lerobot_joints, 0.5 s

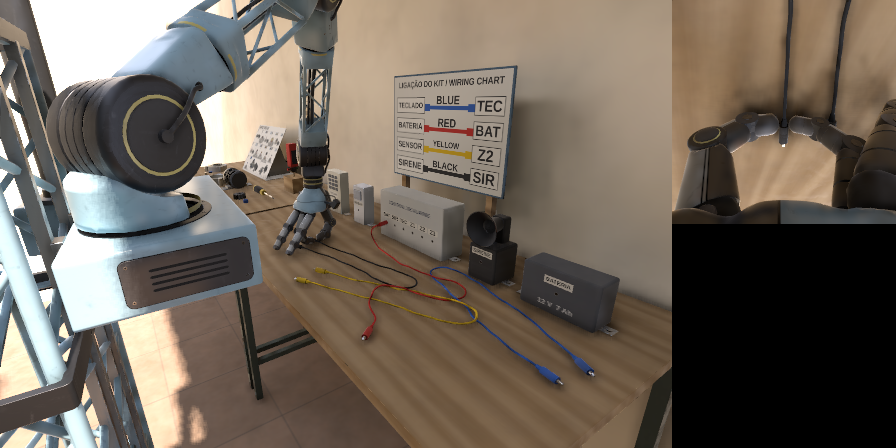R joints -31 55 22 103 -35 31 -123, 489 479 4, -4 -1 -100, -95 -30 4, 12, tips 0 -19 157, 30 125 157, 0 16 160, -30 125 157. Torso joints 630. Camera 78 -540 451, 41 85 -34, 89 -45 -5
{"j1.pos": -30.8, "j2.pos": 55.0, "j3.pos": 22.1, "j4.pos": 103.0, "j5.pos": -34.6, "j6.pos": 31.0, "j7.pos": -122.5, "grip.pos": 8, "thumb_x.pos": 0.0, "thumb_y.pos": -18.5, "thumb_z.pos": 157.4, "index_x.pos": 30.3, "index_y.pos": 124.6, "index_z.pos": 157.2, "middle_x.pos": 0.0, "middle_y.pos": 16.3, "middle_z.pos": 159.8, "ring_x.pos": -30.3, "ring_y.pos": 124.8, "ring_z.pos": 156.9, "t1.pos": 630.4}

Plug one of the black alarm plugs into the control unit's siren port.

{"j1.pos": -30.9, "j2.pos": 55.3, "j3.pos": 22.0, "j4.pos": 103.0, "j5.pos": -34.7, "j6.pos": 30.8, "j7.pos": -122.4, "grip.pos": 3, "thumb_x.pos": 0.0, "thumb_y.pos": -16.1, "thumb_z.pos": 156.4, "index_x.pos": 30.3, "index_y.pos": 124.1, "index_z.pos": 157.5, "middle_x.pos": 0.0, "middle_y.pos": 8.0, "middle_z.pos": 157.4, "ring_x.pos": -30.3, "ring_y.pos": 123.3, "ring_z.pos": 158.3, "t1.pos": 630.1}
